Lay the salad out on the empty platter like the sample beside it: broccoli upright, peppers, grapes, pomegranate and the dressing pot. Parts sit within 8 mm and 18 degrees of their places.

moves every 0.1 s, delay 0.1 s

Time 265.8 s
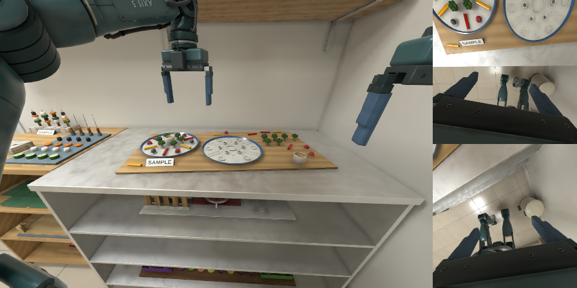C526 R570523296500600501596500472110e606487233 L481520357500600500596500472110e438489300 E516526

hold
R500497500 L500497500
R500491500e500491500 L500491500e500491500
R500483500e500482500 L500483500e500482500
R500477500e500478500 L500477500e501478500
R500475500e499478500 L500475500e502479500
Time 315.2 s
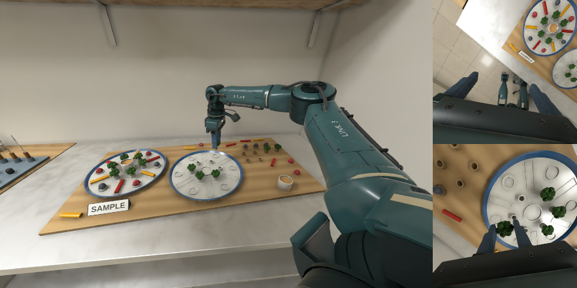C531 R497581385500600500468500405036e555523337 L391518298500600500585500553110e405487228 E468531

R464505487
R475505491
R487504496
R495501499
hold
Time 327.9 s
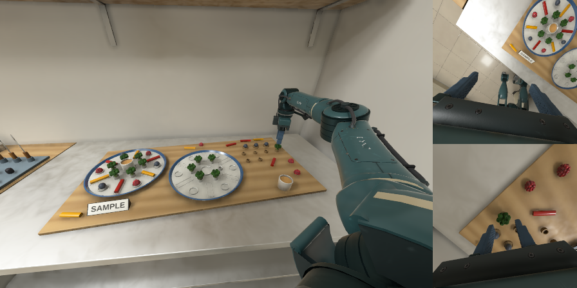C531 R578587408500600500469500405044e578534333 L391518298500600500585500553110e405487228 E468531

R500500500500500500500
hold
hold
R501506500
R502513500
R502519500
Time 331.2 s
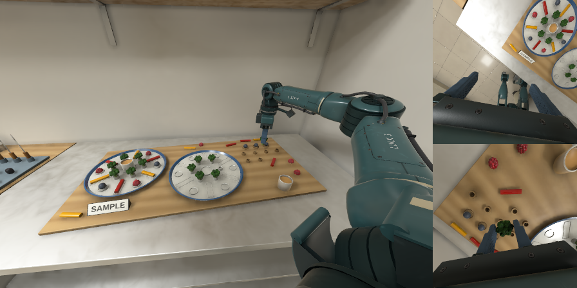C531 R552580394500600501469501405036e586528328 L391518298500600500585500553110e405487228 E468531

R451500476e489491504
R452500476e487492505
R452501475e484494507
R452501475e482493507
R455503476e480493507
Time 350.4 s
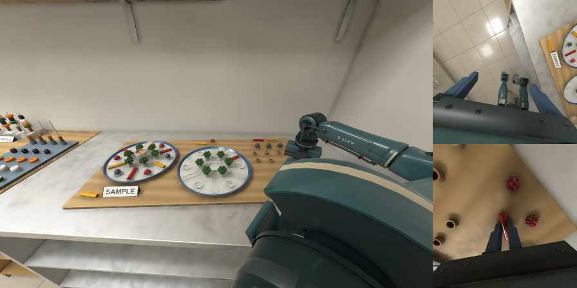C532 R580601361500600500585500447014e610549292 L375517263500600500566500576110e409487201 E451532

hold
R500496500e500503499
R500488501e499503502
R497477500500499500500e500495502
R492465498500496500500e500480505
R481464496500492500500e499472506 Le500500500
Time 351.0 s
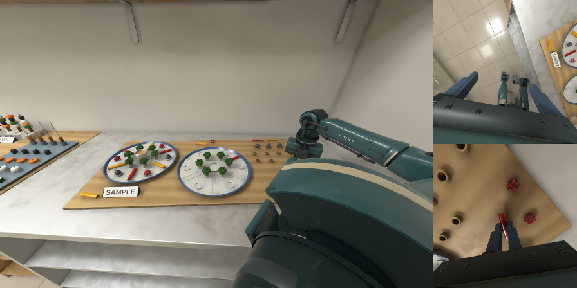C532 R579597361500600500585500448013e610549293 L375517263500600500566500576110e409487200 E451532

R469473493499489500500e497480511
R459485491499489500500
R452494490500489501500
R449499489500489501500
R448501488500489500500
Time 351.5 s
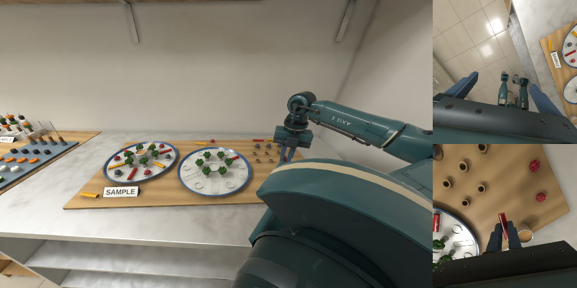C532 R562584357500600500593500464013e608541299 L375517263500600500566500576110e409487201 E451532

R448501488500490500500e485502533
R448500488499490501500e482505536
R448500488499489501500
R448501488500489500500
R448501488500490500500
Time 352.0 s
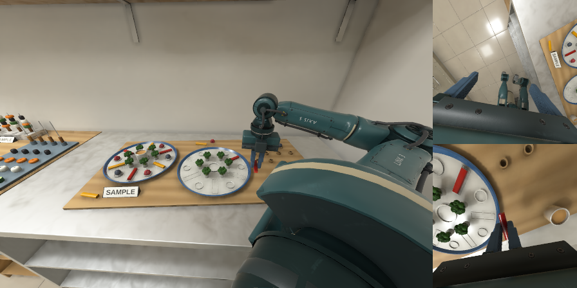C532 R533584350500600500599500484013e599542318 L375517263500600500566500575110e409487200 E451532

R448501489500491501500
R451502489500491501500
R456504490500492501500
R465505492500495500500
R476505495500498500500
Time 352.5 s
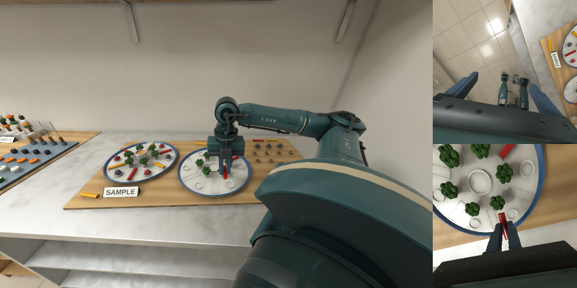C532 R506585344500600500600500502013e579543338 L375517263500600500566500576110e409487200 E451532

R487504497
R495502499
hold
hold
hold
hold
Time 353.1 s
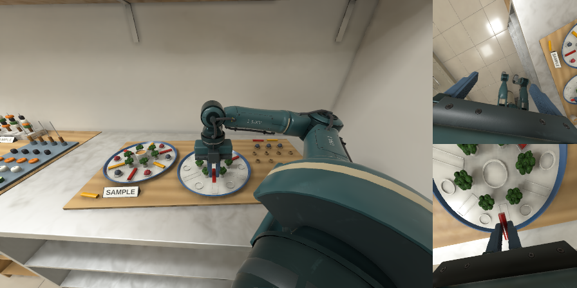C532 R499587342500600500600500504013e572544342 L375517263500600500566500576110e409487200 E451532

R501508501
R502517503
R501524502
R501526500
R500521500
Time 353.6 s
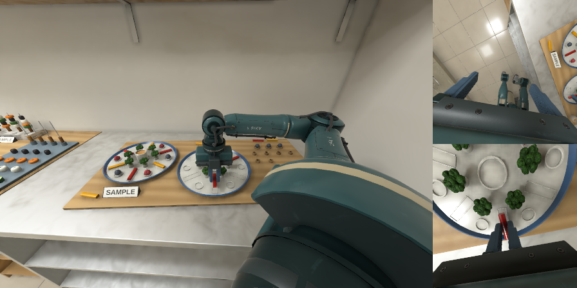C532 R499595343500600500600500504013e573545342 L375517263500600500566500576110e409487200 E451532

R500513500
R500506500
hold
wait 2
R500501500500500500509
hold
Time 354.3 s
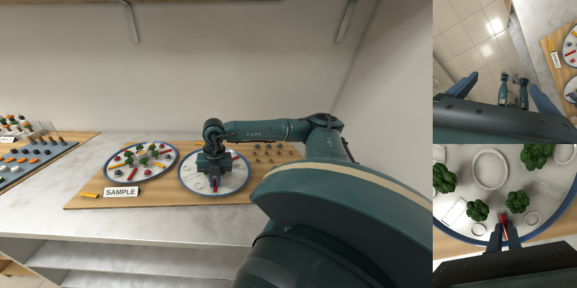C532 R499600343500600500600500504013e574545341 L375517263500600500566500576110e409487201 E451532

hold
hold
R500496500
R500488500
R499478503500501500500
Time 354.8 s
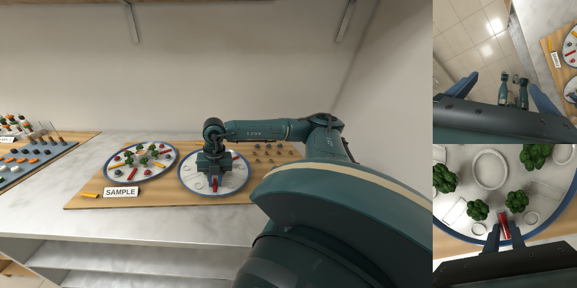C532 R499598343500600500600500504022e574545341 L375517263500600500566500576110e409487200 E451532

R498471509499503500500
R496474516499508500500
R494484521498514500500
R494493525498518500500
R494498527498519500500
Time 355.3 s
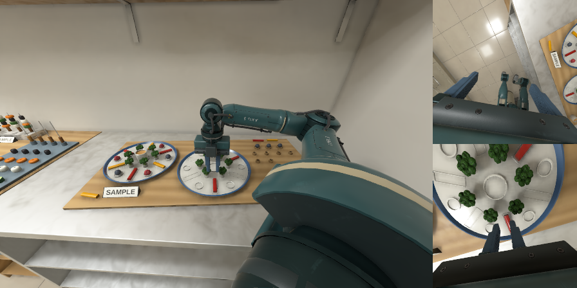C532 R497587350500600498599500488022e571544343 L375517263500600500566500576110e409487201 E451532

R494500526498519500500
R493500526498519501500
R493500526498519501500e492498505
R494500526498519501500e491497505
R494500525498519501500
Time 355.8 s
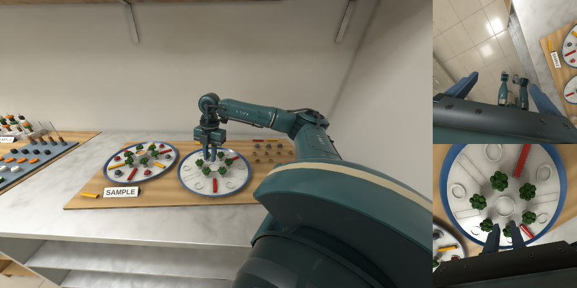C532 R494587365497600493588500453022e566545345 L375518263500600500566500575110e409487200 E451532

R493501525499519501500
R493500526499518502500
R493500526499518502500
R493500526499519502500
R493500526499519502500
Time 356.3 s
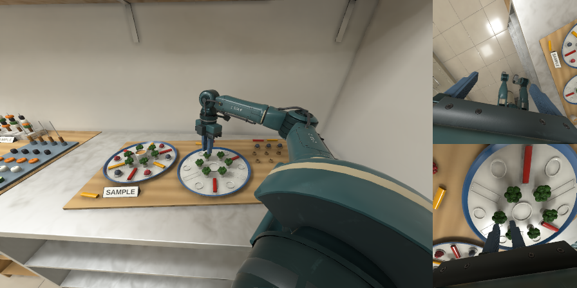C532 R490586379491599492566500425022e560545348 L375517263500600500566500576110e409487200 E451532

R493501526499519502500
R493501527499519502500
R494502527500519502500
R494502526500519502500
R493503525500519502500
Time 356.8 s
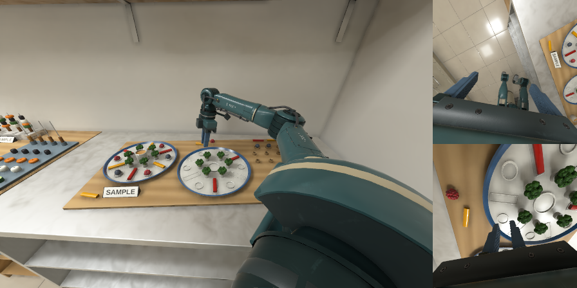C532 R486587394484599494535499406022e553545350 L375517263500600500566500576110e409487200 E451532

R493505526500519503500
R494506525500518503500
R494508525501518502500
R494509526501518502500
R494511527501518502500
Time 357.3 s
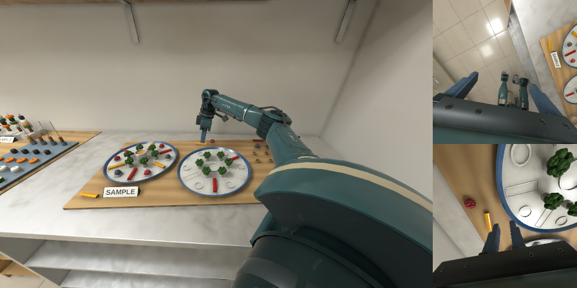C532 R482590408478598500500499400022e544546351 L375517263500600500566500576110e409487201 E451532

R494512525501514502500
R495510520501507501500
R497506512
R499502505
hold
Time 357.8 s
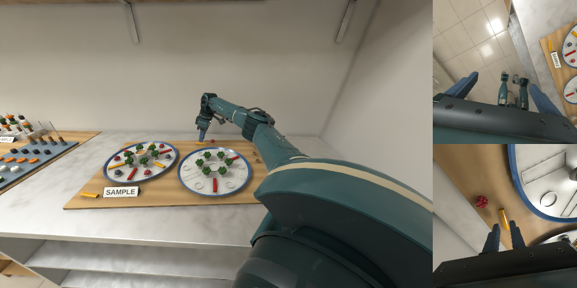C532 R480595418476597504483500401022e532547352 L375517263500600500566500576110e409487200 E451532

hold
hold
hold
R499508499
R499515499500499500500
R499515499
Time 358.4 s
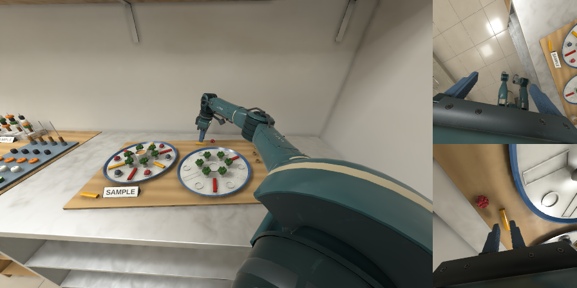C532 R480596418476597504483500401022e532548352 L375517263500600500566500576110e409487201 E451532

R499511499
R500506499
hold
R500500501
hold
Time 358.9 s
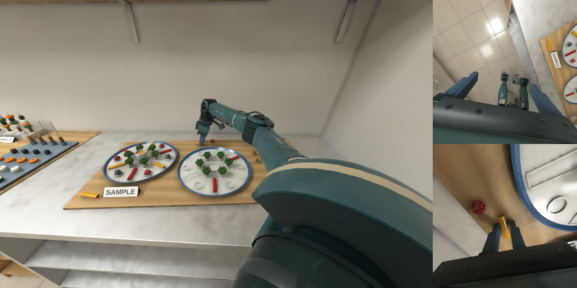C532 R480601417476597504484500401022e532550352 L375517263500600500566500576110e409487200 E451532

hold
R500500500500500500497
R500500499500500500496
R500500499500500500497
R500500500
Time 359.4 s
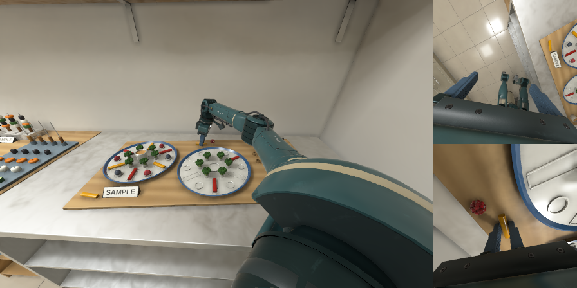C532 R480601417476597504484500401018e532550352 L375517263500600500566500576110e409487200 E451532

R500500501500500500497
hold
R500500500500500500497
hold
R500499500
R500492500
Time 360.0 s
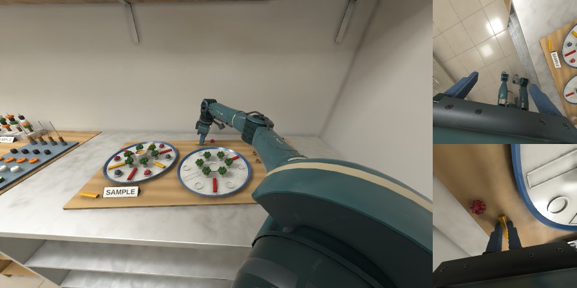C532 R480601418476597504484500401013e532550352 L375517263500600500566500576110e409487201 E451532

R500482499500499500500
R499469493500495500500
R499462486500490500500
R498468475500485500500
R497480463499482500500
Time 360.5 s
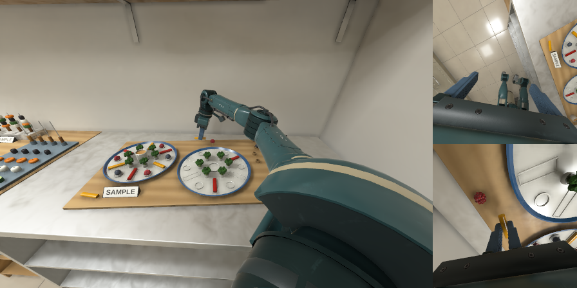C532 R479589414476597502492500400013e535545352 L375517263500600500566500576110e409487201 E451532

R497491453499482500500e532498498
R497498446499483500500
R497500443499483500500
R497500443499483500500
R497501443499483500500
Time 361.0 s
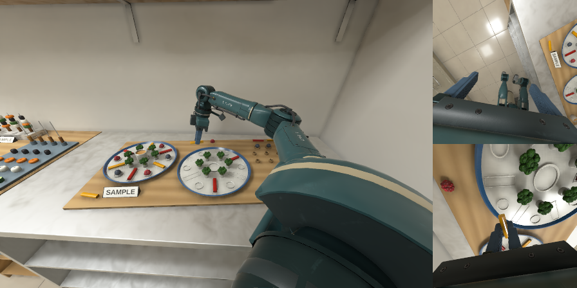C532 R478583389477597495525501403013e551544350 L375517263500600500566500576110e409487201 E451532

R496502444498484500500
R496503448498486500500
R497505454499488500500
R498506466499492501500
R499505479
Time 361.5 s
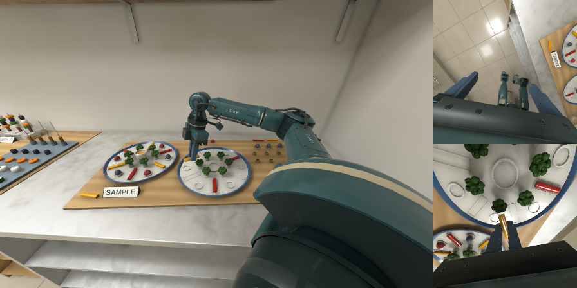C532 R477585360480597489551500414013e559545348 L375517263500600500566500576110e409487201 E451532

R499503490
hold
hold
hold
hold
R500508499
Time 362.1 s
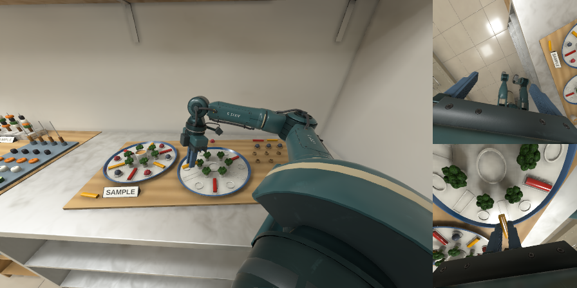C532 R476586355479597487553500415013e560546348 L375517263500600500566500576110e409487200 E451532

R500517499
R500524499
R500526500
R500520500
R500513500
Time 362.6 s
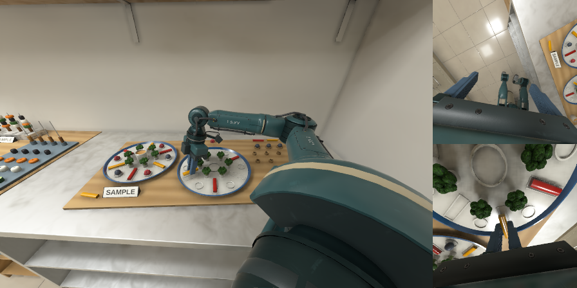C532 R476595354480597487553500415013e561548347 L375517263500600500566500576110e409487200 E451532

R501506500
R500502500
R500500500
hold
R500500500500500500509
hold
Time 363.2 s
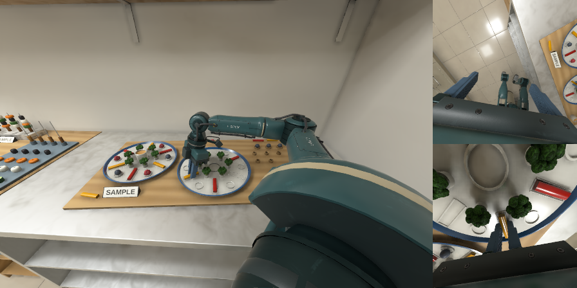C532 R476599354480597487553500415013e561549347 L375517263500600500566500576110e409487200 E451532

hold
hold
R500499500
R500492500
R499483500
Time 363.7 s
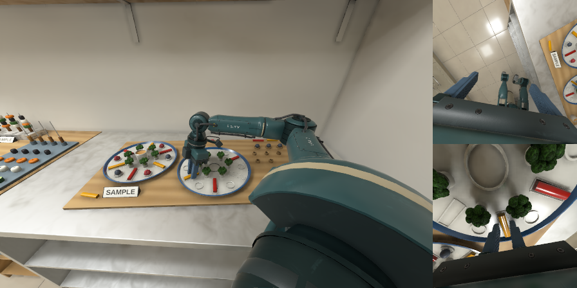C532 R476598354480597487553500415022e561549347 L375517263500600500566500576110e409487200 E451532

R495476499e493492503
R488474497500501499500
R472480493500505499500
R457490490501509499500
R450497487501512498500
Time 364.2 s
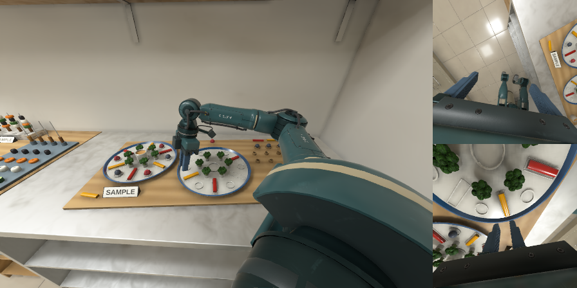C532 R467587352480597488548500412022e554546350 L375517263500600500566500576110e409487201 E451532

R448500487501514497500
R447500487502515498500
R447500486502515498500
R447501486501515498500e444495493
R447501487501515498500e446492489
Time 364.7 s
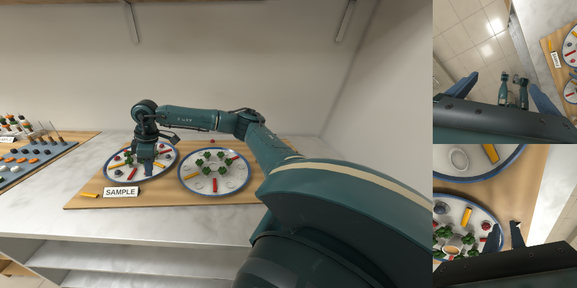C532 R438587345482598496523500403022e525546351 L375517263500600500566500576110e409487201 E451532

R448500487501514498500e446494484
R448501487501514498500
R447503487500515498500
R448506487500515498500
R453510488501513499500
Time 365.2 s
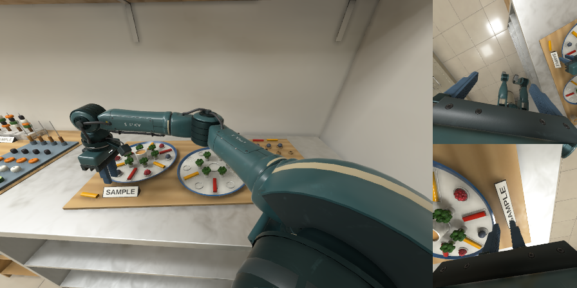C532 R409587337487599500495499400022e494543341 L375517263500600500566500576110e409487201 E451532

R459512490501510499500
R470511493500506500500
R481508496
R492505499
hold
